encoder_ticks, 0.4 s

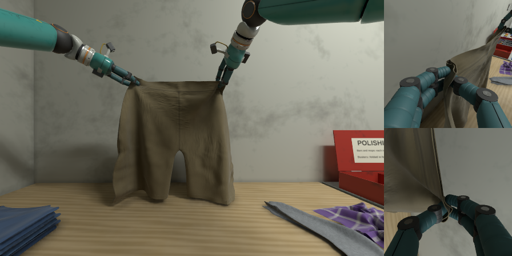R joints 105 44 -55 62 64 -63 41, 738 -113 1285, 82 22 -53, 55 -7 83, 0, tips 0 -6 146, 12 4 146, -12 5 148. L joints 98 51 -46 34 -59 63 -145, 739 222 1287, 61 -72 -33, -78 -62 -10, 0, tips 0 6 146, 12 -4 146, -12 -5 148. Torso joints 481. Base. Head 0 0. Camera 198 0 1110, 100 0 0, 0 -100 0
3239,2547,1428,2756,2777,1326,2515,0,0,-6,146,12,4,146,-12,5,148,3160,2626,1528,2440,1374,2761,397,0,0,6,146,12,-4,146,-12,-5,148,481,0,0,2048,2047,2048

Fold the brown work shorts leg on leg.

3204,2584,1432,2863,2790,1267,2575,0,0,26,124,12,-19,132,-12,-23,131,3068,2699,1546,2614,1392,2745,414,0,0,-26,123,12,19,132,-12,23,131,482,0,0,2048,2047,2048
